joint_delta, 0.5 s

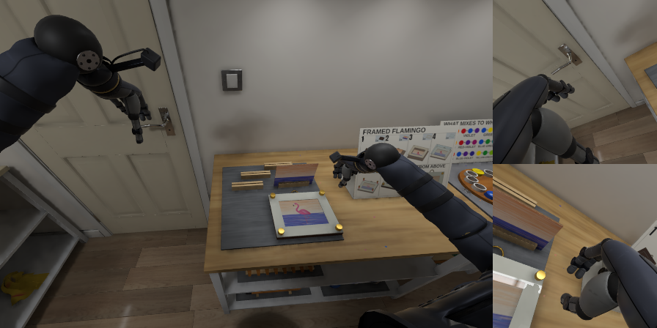R joints -1 63 7 110 43 -75 39, 484 -487 151, -1 0 -100, 92 -40 -1, 30, tips 15 24 124, 24 69 125, 7 70 125, -10 40 66, -22 39 60. L joints 92 29 -63 90 61 -96 50, 615 115 401, 0 0 -100, -100 4 0, 96, tips 15 12 123, 21 -106 124, 4 -106 125, -13 -107 122, -28 -104 102. Torso joints 728. Base. Camera 131 -24 647, 72 -21 -66, -28 -96 0

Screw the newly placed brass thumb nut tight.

R669448350469471475479499t500500500i500500500m500500500r500500500l501500499 L500500501499500500499500 B500500448
